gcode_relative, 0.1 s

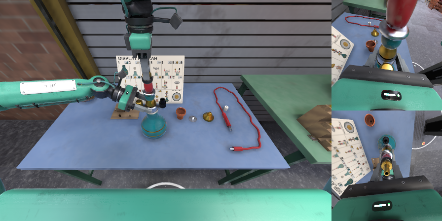R 479 66 347, 0 1 -100, -100 -5 0, 31. L 480 73 187, -6 -90 -43, -100 6 0, 53. Base. Head 0 48. Camera 130 1 543, 67 0 -74, 0 -100 0

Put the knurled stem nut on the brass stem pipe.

T1 G91 G1 X0.0 Y0.0 Z0.0 A0.0 B0.0 C0.0 S0.1
T2 G91 G1 X0.0 Y0.0 Z0.0 A0.0 B0.0 C0.0 S43.4
